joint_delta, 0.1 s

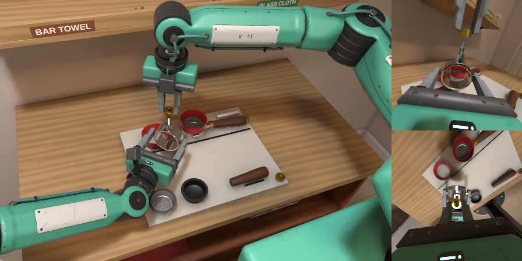R joints 103 5 -93 80 -75 90 -75, 577 90 223, -2 1 -100, -51 -86 0, 23. L joints 83 51 -119 123 124 43 130, 572 93 119, 73 -68 -1, -68 -73 1, 81. Torso joints 557. Base. Camera 43 282 759, 61 -31 -73, -37 -93 8

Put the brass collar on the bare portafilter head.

R496501498504497496502477 L500500500500499501500490 B500500500
